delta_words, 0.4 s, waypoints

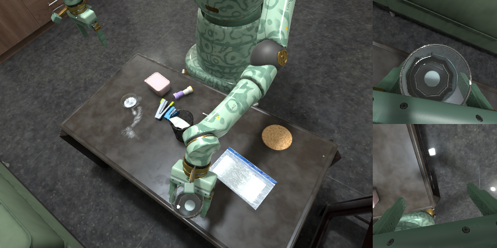R -438 569 788, 0 100 0, -81 0 59, 110. L -72 663 149, -24 82 -51, -90 1 44, 86. Camera 744, -10 84 53, 99 11 0

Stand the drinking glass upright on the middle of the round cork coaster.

R right 0 L right 114 up 3 away 89 tipaway 0 close 6
